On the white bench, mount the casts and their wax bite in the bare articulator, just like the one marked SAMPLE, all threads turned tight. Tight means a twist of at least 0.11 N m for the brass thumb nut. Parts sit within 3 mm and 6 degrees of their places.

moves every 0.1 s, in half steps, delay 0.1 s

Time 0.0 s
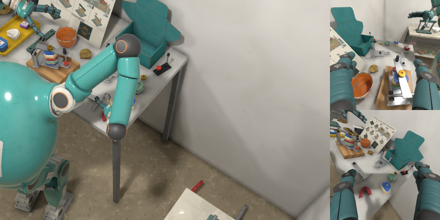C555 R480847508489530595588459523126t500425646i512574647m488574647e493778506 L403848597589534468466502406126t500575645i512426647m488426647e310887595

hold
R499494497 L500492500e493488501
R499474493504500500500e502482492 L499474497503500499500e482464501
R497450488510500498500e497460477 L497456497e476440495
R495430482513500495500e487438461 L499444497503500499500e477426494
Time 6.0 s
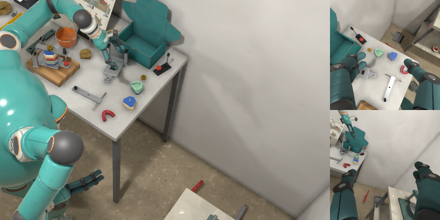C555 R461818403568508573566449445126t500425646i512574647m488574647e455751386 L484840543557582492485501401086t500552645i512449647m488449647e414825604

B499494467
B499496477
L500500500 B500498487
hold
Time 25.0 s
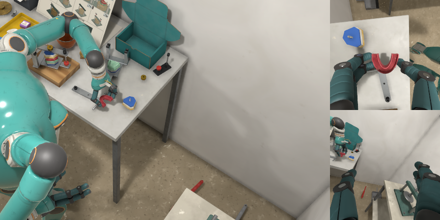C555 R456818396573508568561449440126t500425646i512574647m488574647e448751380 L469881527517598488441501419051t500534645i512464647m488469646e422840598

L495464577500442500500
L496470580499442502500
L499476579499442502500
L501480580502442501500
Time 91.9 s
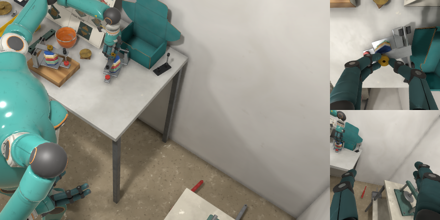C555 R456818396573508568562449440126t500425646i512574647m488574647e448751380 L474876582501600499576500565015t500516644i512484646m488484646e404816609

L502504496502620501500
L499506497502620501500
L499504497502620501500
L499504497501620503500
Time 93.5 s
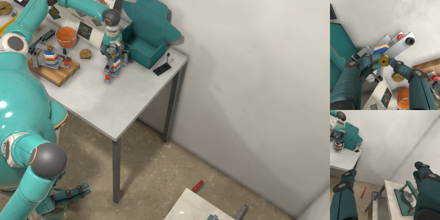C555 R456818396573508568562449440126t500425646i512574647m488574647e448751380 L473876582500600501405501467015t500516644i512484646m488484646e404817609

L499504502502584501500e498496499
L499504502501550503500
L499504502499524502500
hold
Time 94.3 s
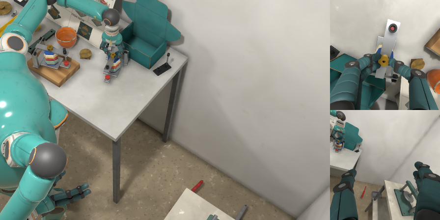C555 R456818396573508568562449440126t500425646i512574647m488574647e448751380 L473876582501600501400501509016t500516644i512483646m488483646e404817609

L500500500500488500500t500502500i500498500m500498500
L500500500500466500500t500503500i500497500m500498500
L501498498500442500500i500498500
L501498498500414500500t500501500
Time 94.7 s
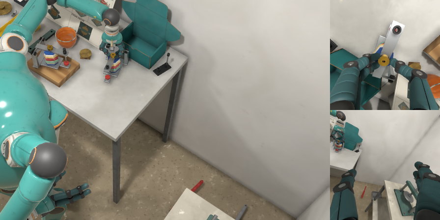C555 R456818396573508568561449440126t500425646i512574647m488574647e448751380 L473876582500600501401500485022t500520645i512480646m488480647e404817609

L501498498498394499500
L501500498498386499500t500501500i500499500m500499500
L501502498500384500500e504494500
L503502499500384500500t500502500
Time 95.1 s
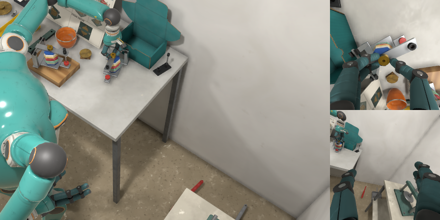C555 R456818396573508568561449440126t500425646i512574647m488574647e448751380 L473876582499600501443500418024t500520645i512480646m488480647e405817609

L503498499498382499500i500499500m500499500
L502498501499382497500
L500502500500384500500m500499500
L502502501500384500500t500501501
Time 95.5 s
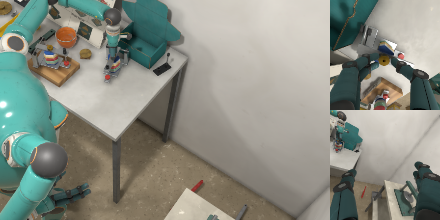C555 R456818396573508568561448440126t500425646i512574647m488574647e448751380 L474876582499600500526500403026t500522645i512479646m488479647e405817609

L502500501498382499500
L502500501498382499500
L501500503500384500500e498492499
L501500503500384500500
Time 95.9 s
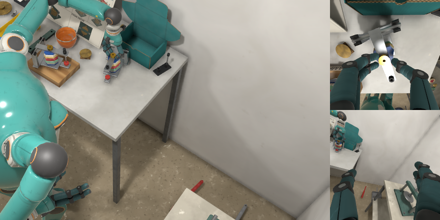C555 R456818396573508568561448440126t500425646i512574647m488574647e448751380 L474876582499600499590500457027t500523646i512479646m488479647e405816609

L501498503501382498500
L499502502498382499500
L499500502498384499500
L499500502500384500500
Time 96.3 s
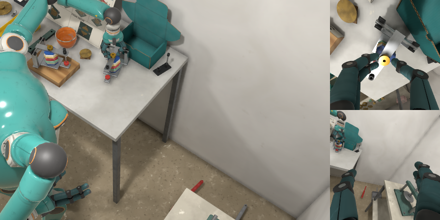C555 R456818396573508568562449440126t500425646i512574647m488574647e448751380 L474876582500600498591500542027t500523646i512479646m488479647e404816609

L499500502500384500500
L497500501498384499500e497492501
L497500501498382499500
L498500499500382500500
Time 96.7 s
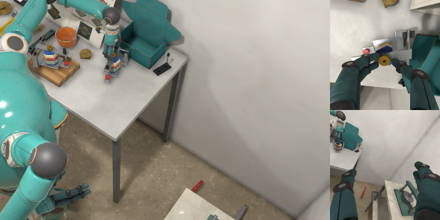C555 R456818396573508568562449440126t500425646i512574647m488574647e448751380 L474876583501600499527501596027t500523646i512479646m488479647e403815609

L498500499500384500500
L498500499500384500500
L498500499498392499500
L500500500499432497500
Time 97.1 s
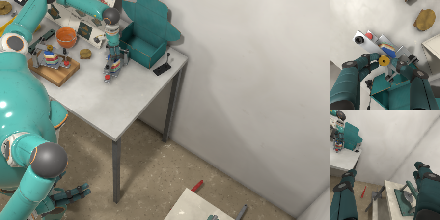C555 R456818396573508568561449440126t500425646i512574647m488574647e448751380 L473875582501600500446500584027t500523646i512479646m488479647e403815609

L500500500500474500500
L500500500
hold
Lt500495500i500504500m500504500
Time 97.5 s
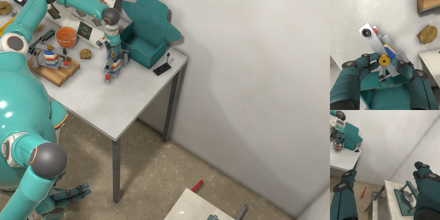C555 R456818396573508568562449440126t500425646i512574647m488574647e448751380 L473876582501600500437500578027t500523646i512479646m488479647e403815609

Lt500494500m500505500
Lt500494500i500504500m500505500
Lt500494500i500504500m500505500
Lt500498499i500501500m500501499
Lt500490496i500506498m500507497
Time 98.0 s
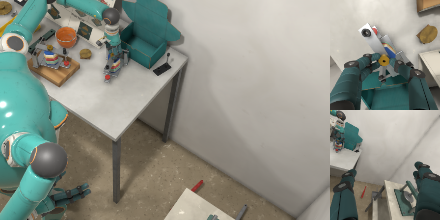C555 R456818396573508568561449440126t500425646i512574647m488574647e448751380 L473875582501600500437500578019t500518647i512482647m488482647e403815609

Lt500483492i500512495m500513495
Lt500478489i500516493m500517493
L500500500500502500500
L500504500500510500500t500480491m500517494
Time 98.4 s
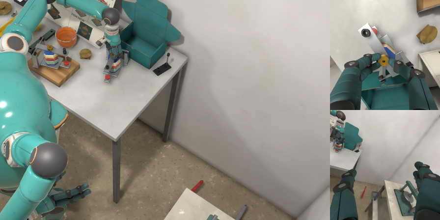C555 R456818396573508568561449440126t500425646i512574647m488574647e448751380 L473876583501600500437500578015t500515645i512484646m488483646e403815609

L500506500500528500500
L501506498500564500500e500496500
L503506499500598500500m500517493
L503506499502616501500
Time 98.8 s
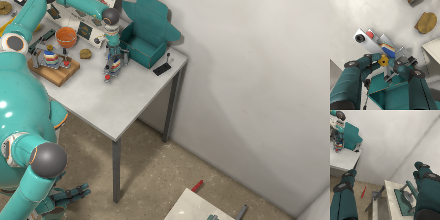C555 R456818396573508568562449440126t500425646i512574647m488574647e448751380 L473876583501600500476500597015t500516645i512484645m488483646e403814609

L501504498502620501500
L501504498501620503500
L501506498501620503500
L501506498499620502500
